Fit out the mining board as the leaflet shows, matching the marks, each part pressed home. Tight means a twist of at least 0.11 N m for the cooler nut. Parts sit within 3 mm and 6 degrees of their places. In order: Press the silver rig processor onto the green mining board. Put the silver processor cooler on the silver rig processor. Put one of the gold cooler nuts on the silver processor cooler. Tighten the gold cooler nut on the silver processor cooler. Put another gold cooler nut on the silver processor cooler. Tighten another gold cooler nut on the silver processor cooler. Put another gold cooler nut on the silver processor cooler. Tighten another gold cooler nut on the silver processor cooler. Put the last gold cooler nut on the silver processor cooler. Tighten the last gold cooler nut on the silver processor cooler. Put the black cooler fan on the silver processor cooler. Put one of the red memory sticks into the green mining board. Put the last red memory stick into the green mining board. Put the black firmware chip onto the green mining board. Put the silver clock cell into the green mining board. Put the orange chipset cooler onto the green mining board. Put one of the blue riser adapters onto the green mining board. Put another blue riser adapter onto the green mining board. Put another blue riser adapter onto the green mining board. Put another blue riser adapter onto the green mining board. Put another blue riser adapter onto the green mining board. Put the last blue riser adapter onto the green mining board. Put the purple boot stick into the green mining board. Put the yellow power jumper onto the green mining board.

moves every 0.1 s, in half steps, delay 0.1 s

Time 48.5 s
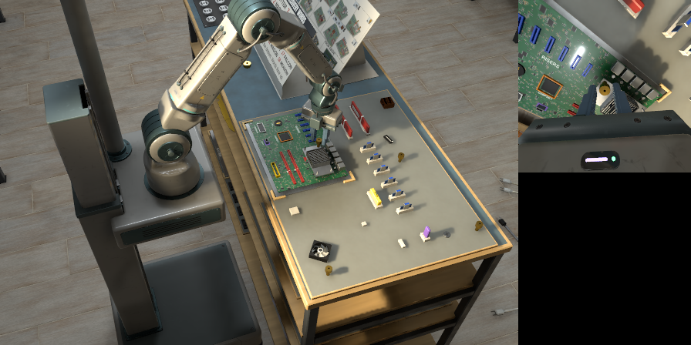C548 R546796547500600500591499458027e498669518

R500500500500376500500
R500500500500374500500
R501500499500374500500
R500500500500376500500
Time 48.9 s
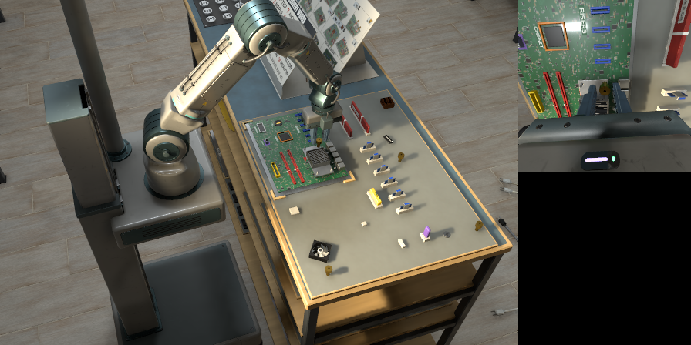C548 R546796547501600500584500554027e503671508

R500500500501376501500
R500500500501390501500
R499500499500416500500
R500500500501448499500
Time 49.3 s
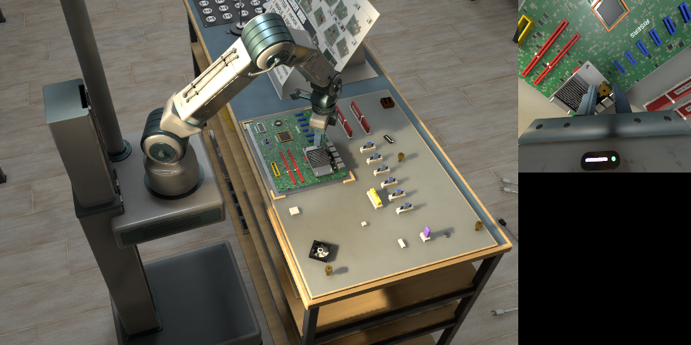C548 R546796547500600500519500598027e506674500

hold
hold
R499500501500500500500
hold
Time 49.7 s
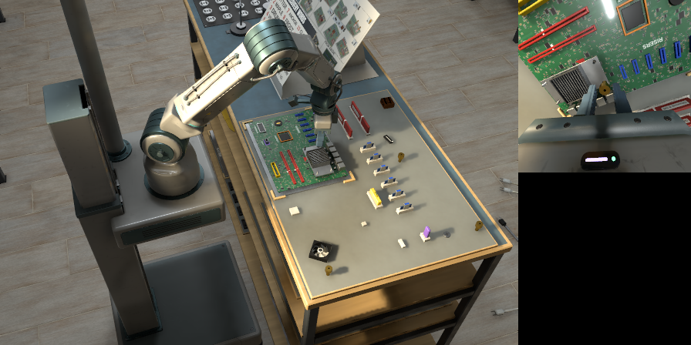C548 R546796547501600500503500600027e507675499

hold
R501500499500500500473
hold
hold
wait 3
